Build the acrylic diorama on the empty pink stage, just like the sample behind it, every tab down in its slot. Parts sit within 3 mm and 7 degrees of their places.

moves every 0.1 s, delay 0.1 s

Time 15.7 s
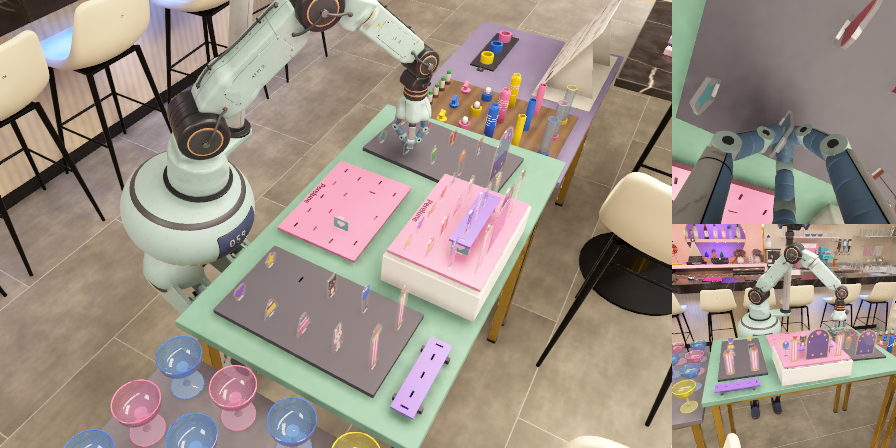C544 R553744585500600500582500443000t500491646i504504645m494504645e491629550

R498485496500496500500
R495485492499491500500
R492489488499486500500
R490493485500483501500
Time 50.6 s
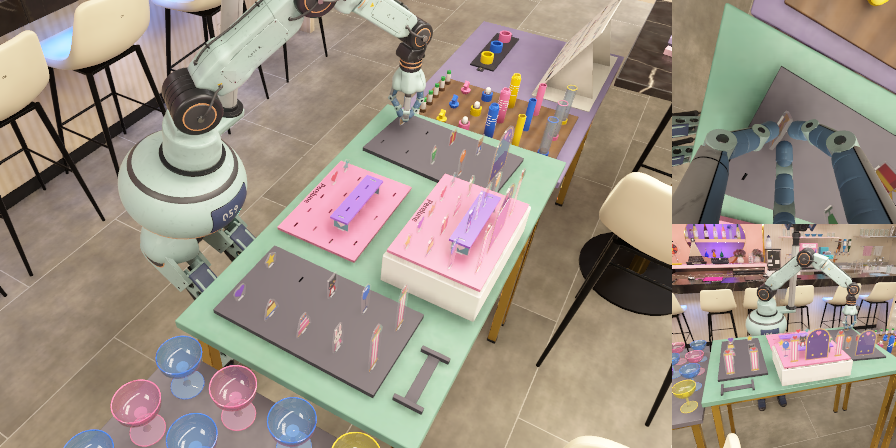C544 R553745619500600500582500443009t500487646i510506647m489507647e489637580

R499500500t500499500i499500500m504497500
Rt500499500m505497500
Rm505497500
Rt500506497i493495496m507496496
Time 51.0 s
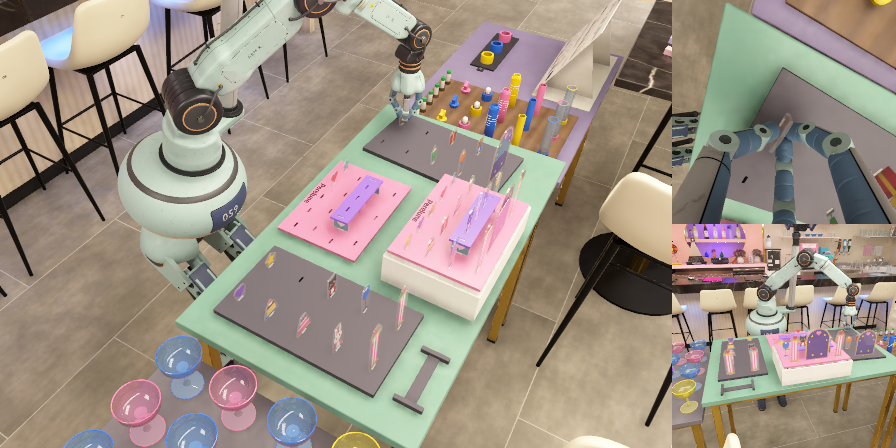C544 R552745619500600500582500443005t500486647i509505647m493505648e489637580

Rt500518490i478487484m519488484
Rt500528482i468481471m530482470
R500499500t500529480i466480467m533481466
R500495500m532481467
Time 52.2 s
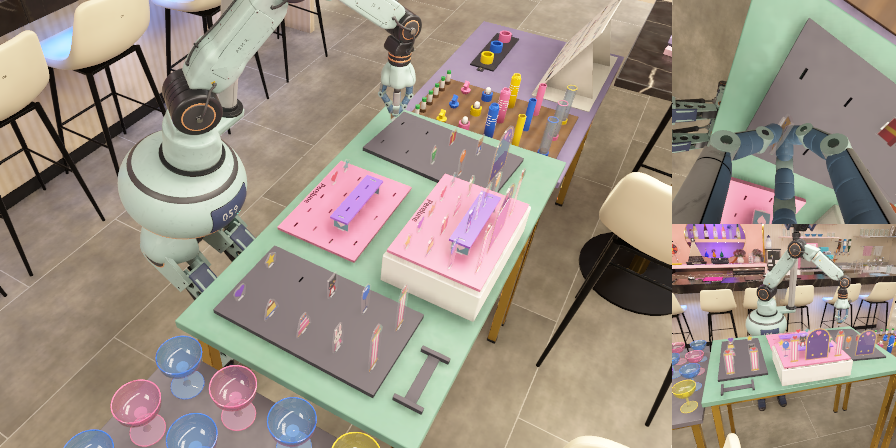C544 R541732602500600500583500444000t500490645i505504645m495504645e474620566

R468493456500498501500
R468493456
R469494456499499501500
R469494456499499501500
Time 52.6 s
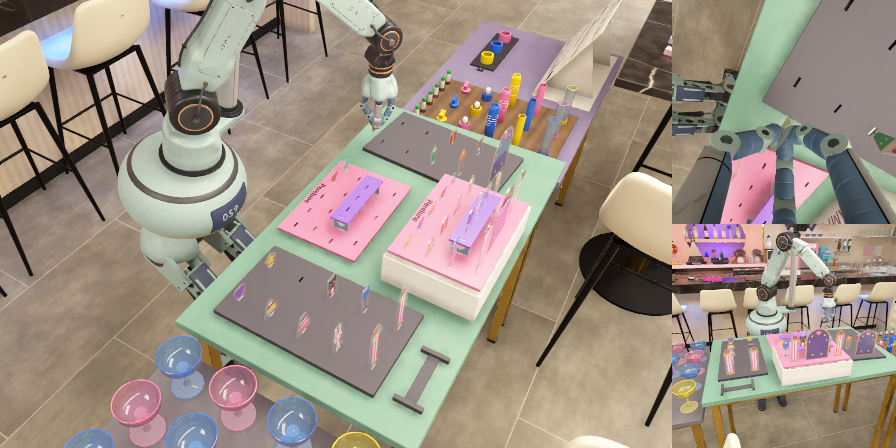C544 R527729583500600501584501446000t500490645i505504645m495503645e461612556

R468494455499498501500
R468496455
R468498456500499501500
R469501457500499501500
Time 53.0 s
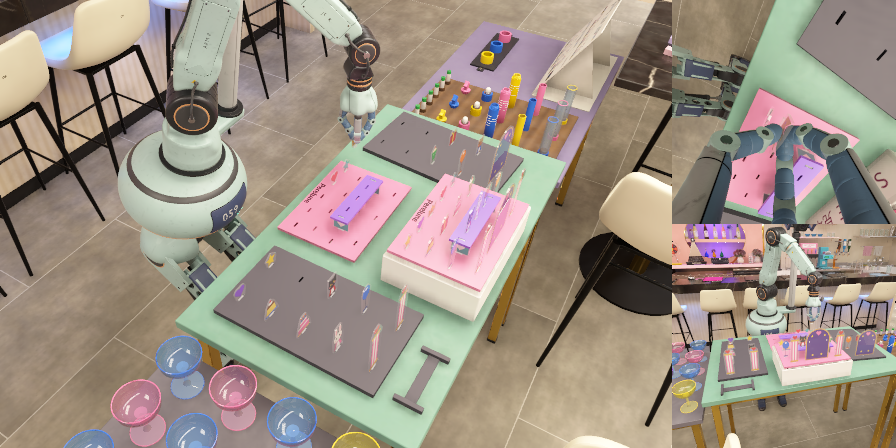C544 R514727563499600501585501447000t500490645i505504645m495503645e448606549

R469505456499498501500
R471511458
R474518461
R481525472499499500500
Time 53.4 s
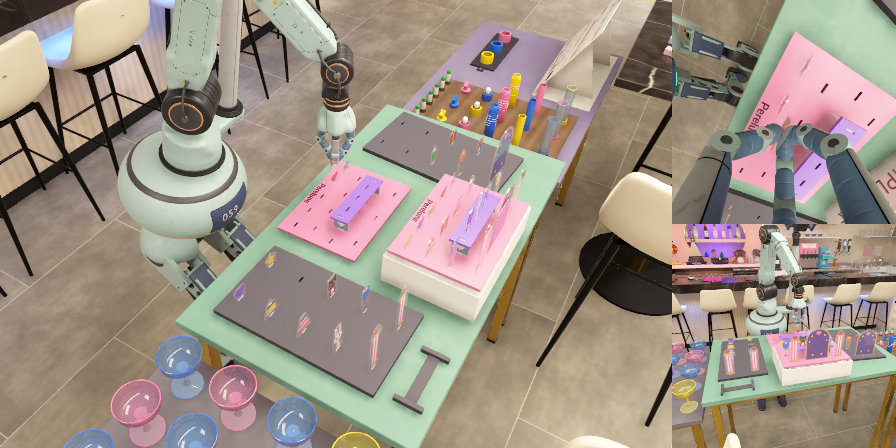C544 R501730544499600501586502449000t500490645i505504645m495503645e441605547

R489528483
R495523492
R498515497
R500507499
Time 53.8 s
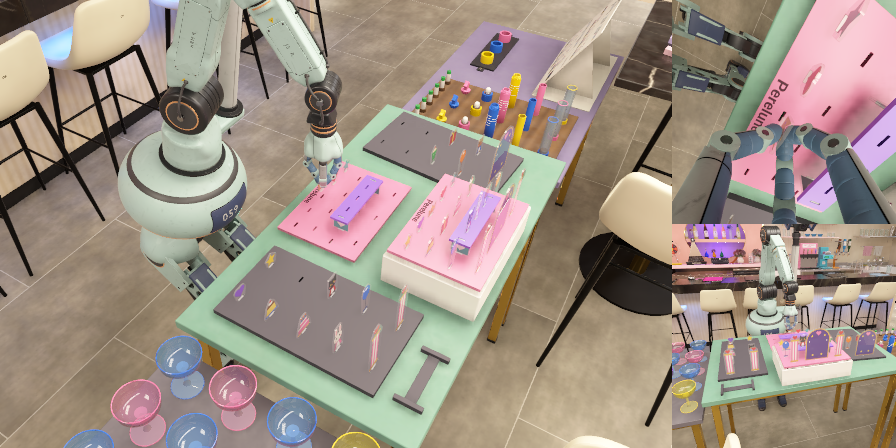C544 R496741538499600501586501450000t500490645i505504645m495503645e447607545

R500502500
hold
hold
R501501500
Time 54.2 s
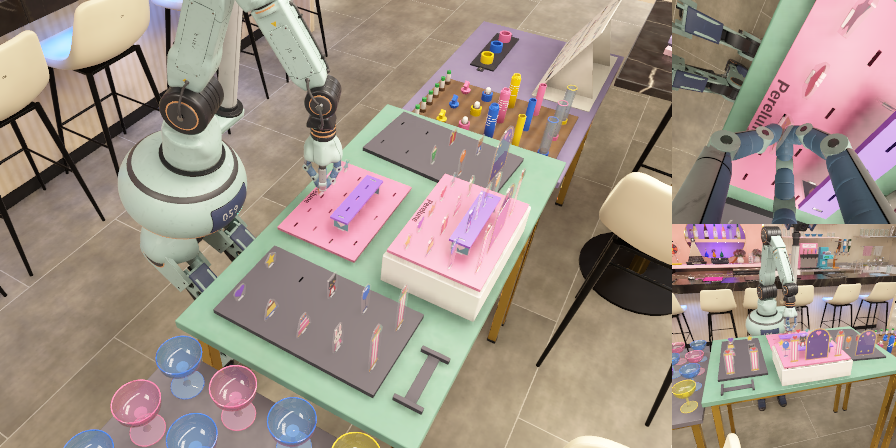C544 R496742537499600501586501450000t500490645i505504645m495503645e448607545

R501503501
R501504500
R500504499
R500506499
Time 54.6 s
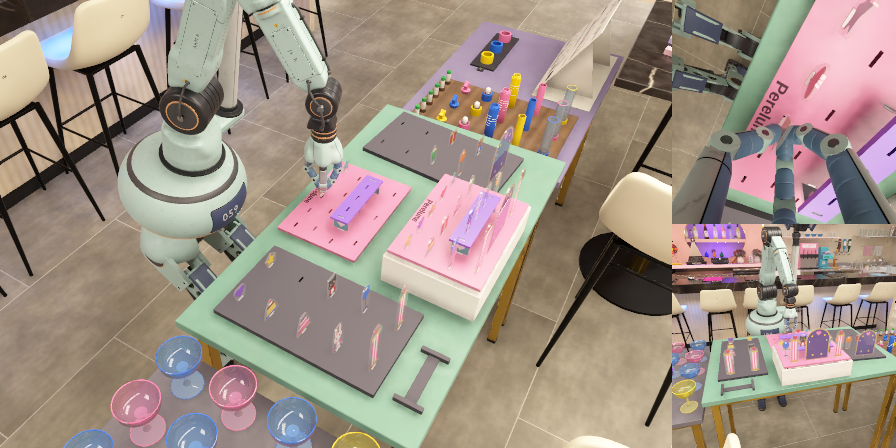C544 R496743537499600501586501450000t500490645i505504645m495503645e450608545

R500507501
R500505501
hold
R500500500
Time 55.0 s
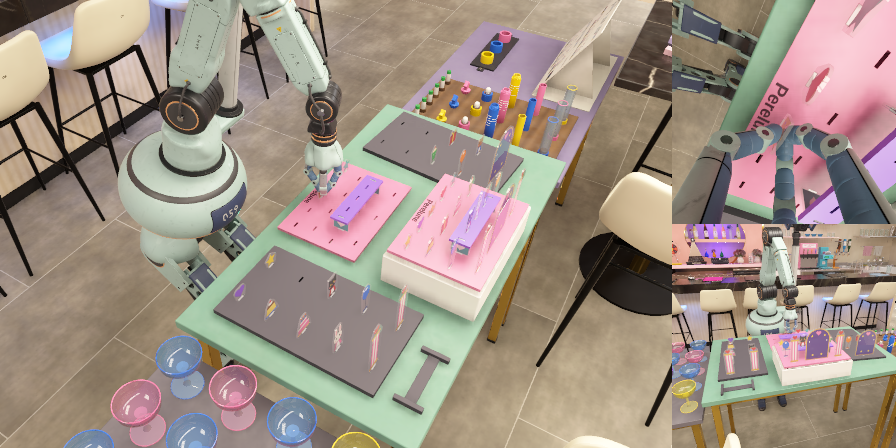C544 R496745537499600500586501450000t500490645i505504645m495504645e451608544

hold
Rt500521487i474484478m526484477
Rt500507496i490494494m510494494
R500501500t500499500i501500500m499500500
Rt500497500i502502500m498502500
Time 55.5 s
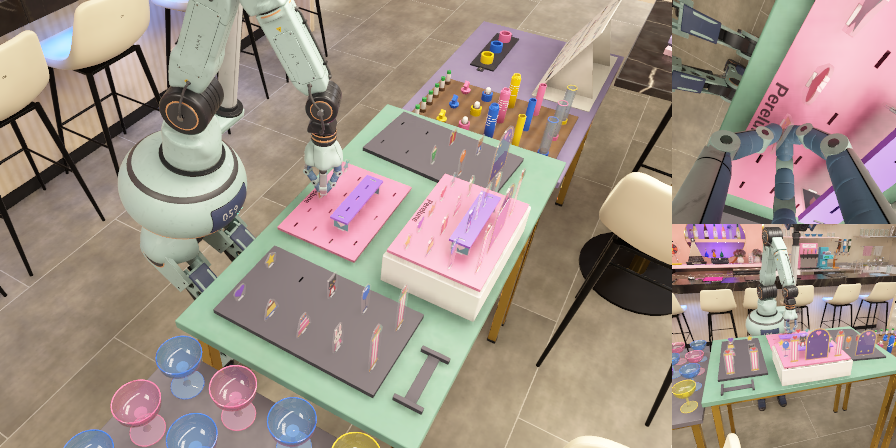C544 R496745537499600500586501450001t500489645i506504646m495504646e451608544

R500500500t500496500i504502500m496502500
R500494500t500491500i509505500m490505500
R500486499t500491501i509504501
R497476496t500496501
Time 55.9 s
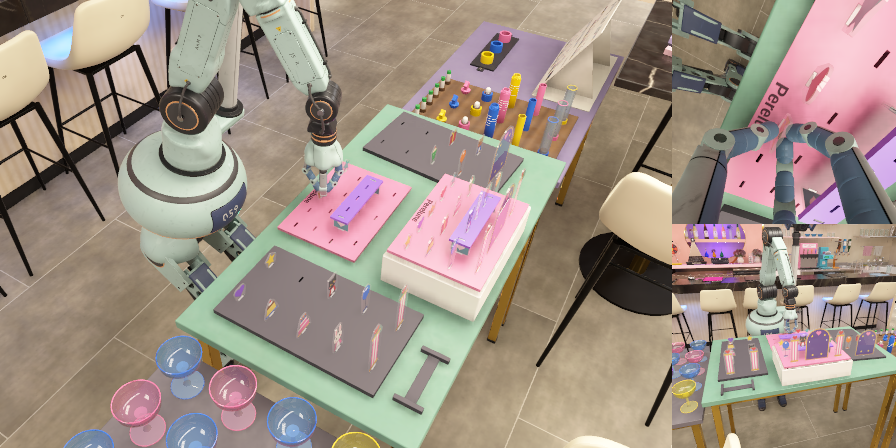C544 R496743537499600500586501450018t500480646i513508646m486508646e449607545

R495468490m496502501
R489471477i502501500
R484479465
R481490458
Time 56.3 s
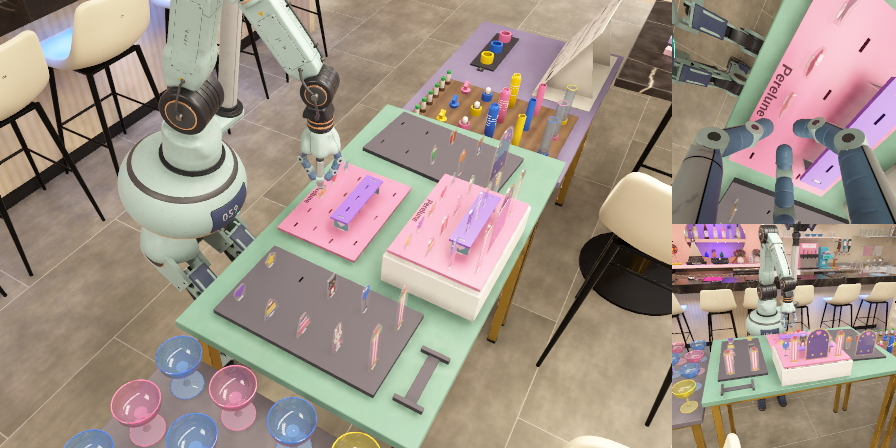C544 R493732530500600501586501450024t500479647i517510646m483510647e436604547

R479498455
R477503453
R478505454
R478506454
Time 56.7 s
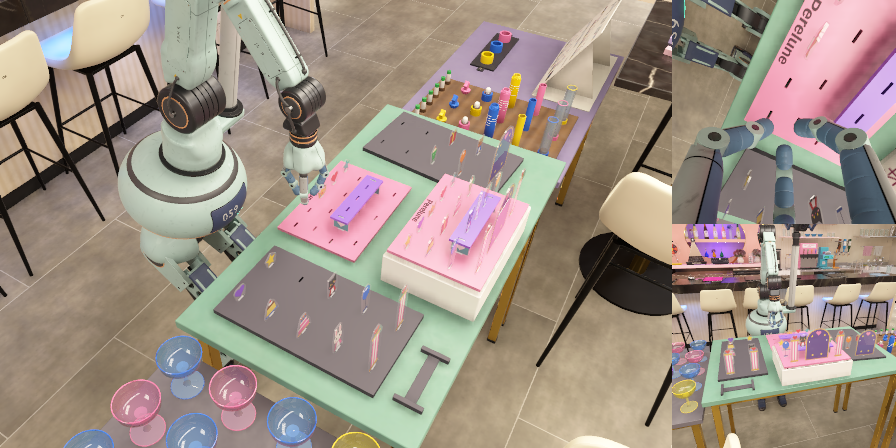C544 R484730511500600502586501450024t500479647i517510646m483510647e438604546

R478507453
R478507455
R479507457
R482508462
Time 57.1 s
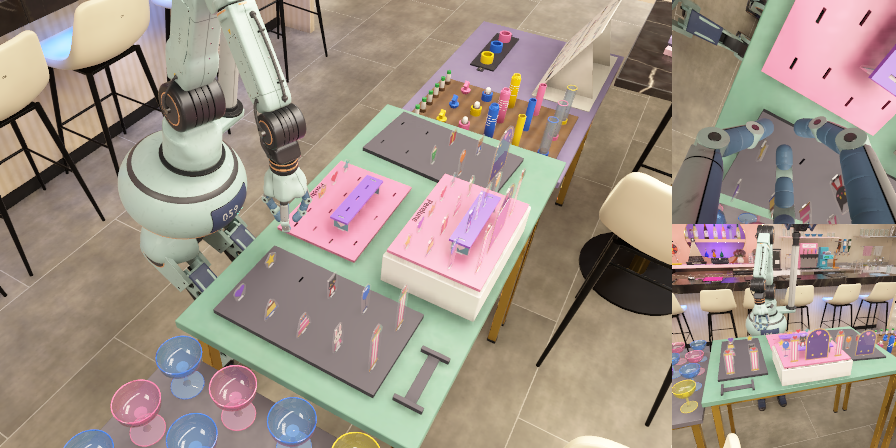C544 R475733491500600502586501450024t500479647i517510646m483510647e442606538

R486508470498501500500
R491507480
R494505488
R498503494
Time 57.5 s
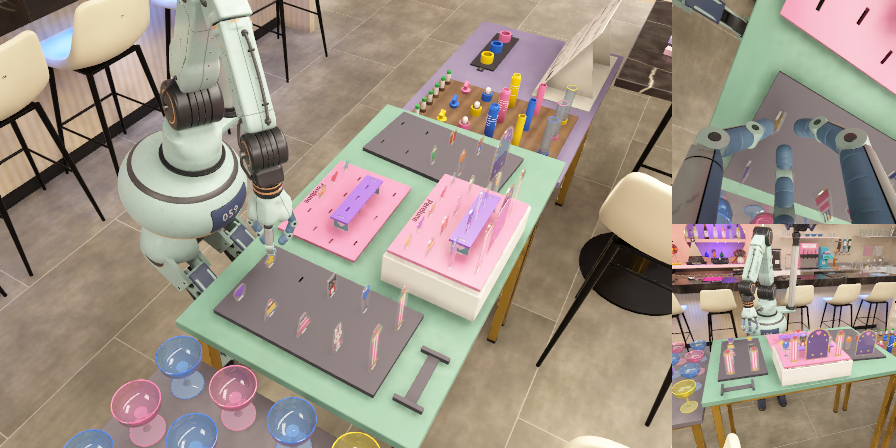C544 R470736479500600500586500449024t500479647i517510646m483510647e444609532

hold
hold
hold
R500510500t500505500i496498500m505497500
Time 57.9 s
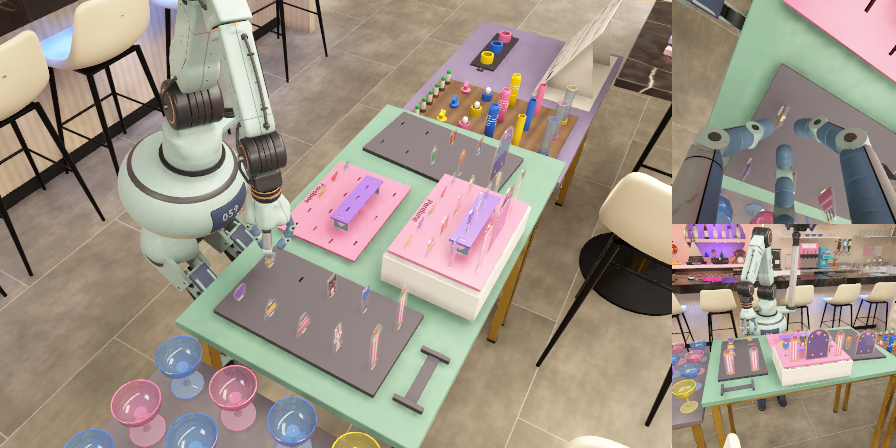C544 R470736478500600500586500449024t500479647i517510646m483510647e444609531

R500520500
R500520500t500505500i496498500m505497500
R500515500t500505500i496497500m505497500
R499509501t500505500i496497500m505497500
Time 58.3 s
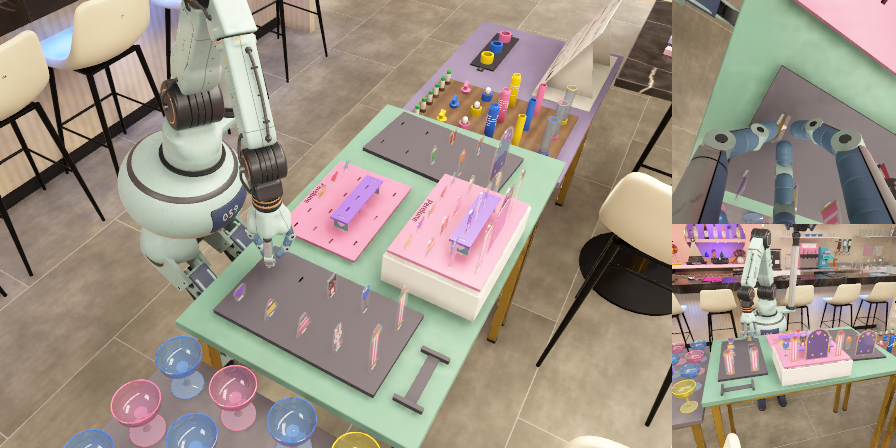C544 R470745478500600500586500449011t500487647i512507647m489507647e447611526

R499503501t500505500i496497500m505497499
Ri496498500m505497499
Rt500500499i495497500m501499500
Rm500499499
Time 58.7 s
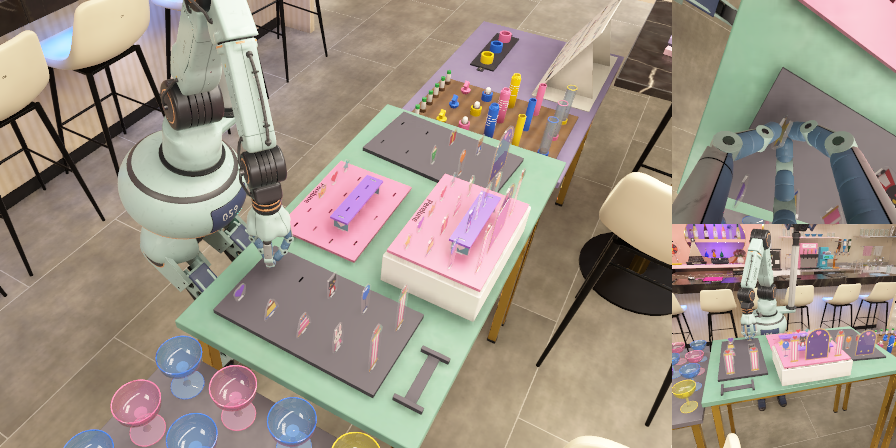C544 R469745479500600500586500449006t500488647i509506647m492506647e447612526

Rt500500499i495496499
Rt500508497i492495495m509494495
Rt500520489i480488484m523486484
R500499500t500529481i469481469m533481470
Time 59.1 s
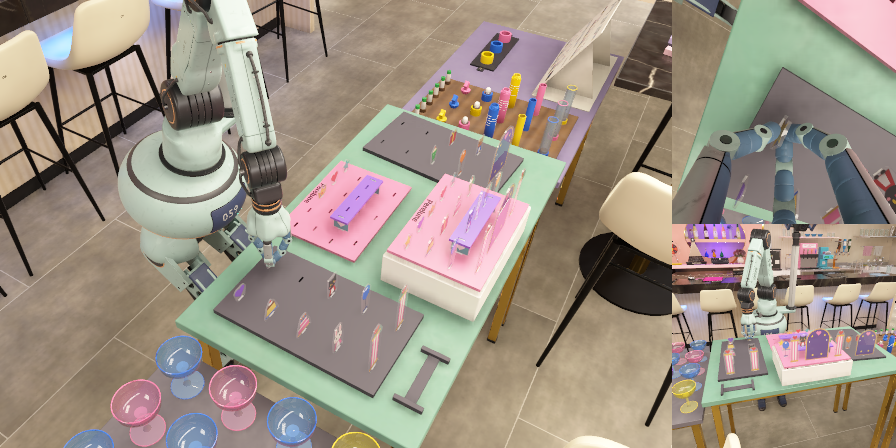C544 R469745479500600500586500449001t500489646i506504646m494504646e447612526

R500495500t500530479i467480466m534480467
R500490501
R501485503
R503483508
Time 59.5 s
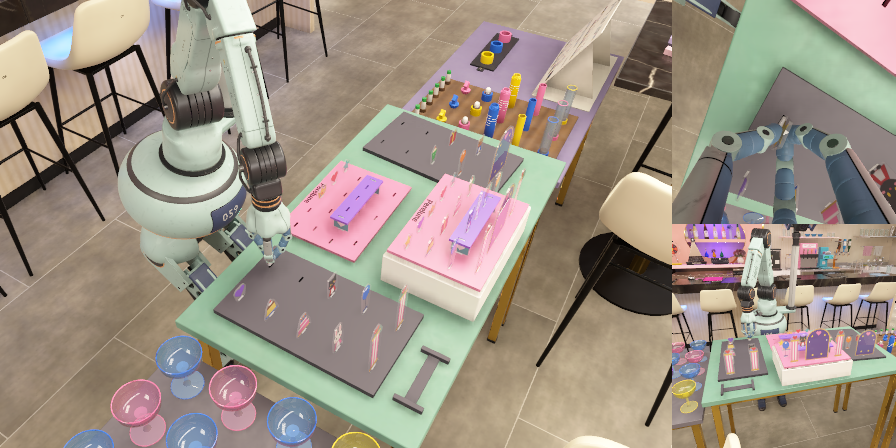C544 R469741479500600500586500449000t500490646i505504646m495504645e446610529

R507485519
R511490531501500501500
R515495540
R517498544
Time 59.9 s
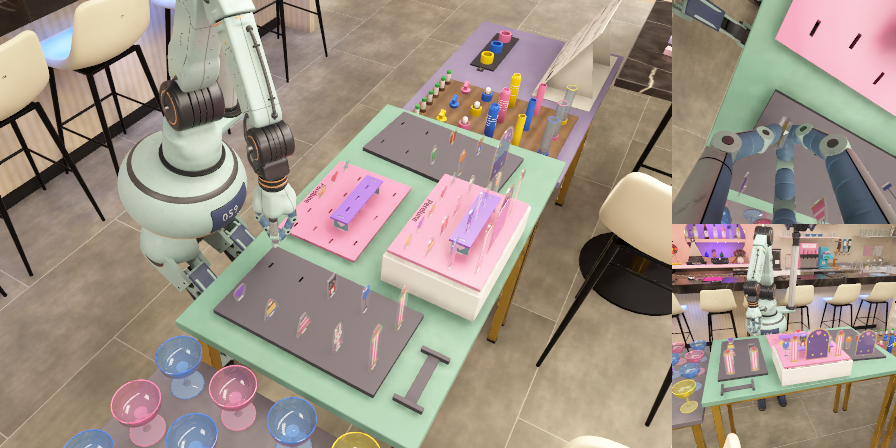C544 R474736492499600500586501449000t500490646i505504646m495504645e442607538

R517501544501499500500
R516503541
R513507531
R509511521
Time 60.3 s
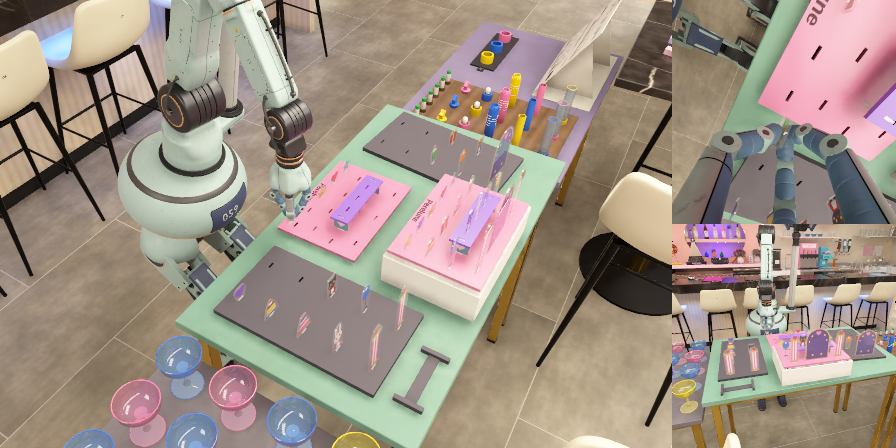C544 R480738510498600500586501450000t500490646i505504646m495504645e441605543

R504512512
R501510504
R500506500
hold
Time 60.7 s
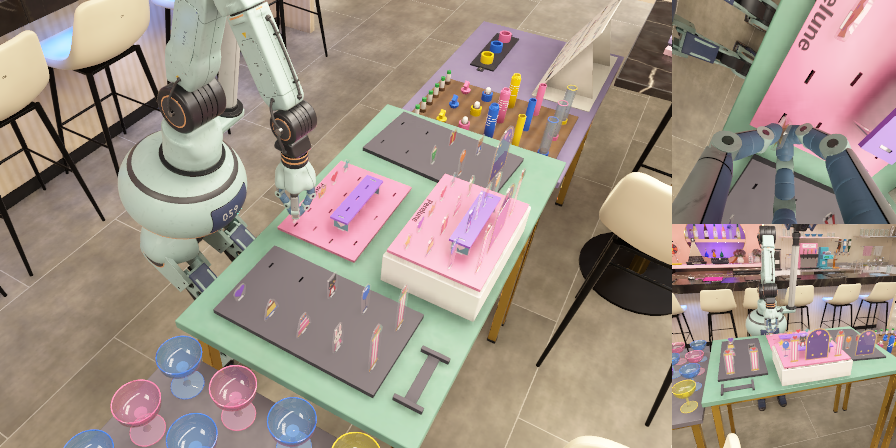C544 R481742512499600501586502450000t500490646i505504646m495504645e444606541

hold
hold
R501501500
R501502500
R500504500
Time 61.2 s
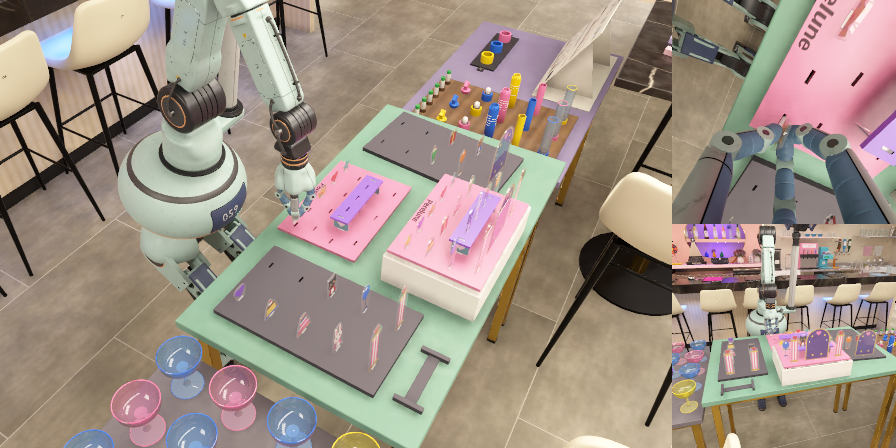C544 R481742512499600501586501450000t500490646i505504646m495504645e444606541

R500505499
R500506500
R500507501
hold
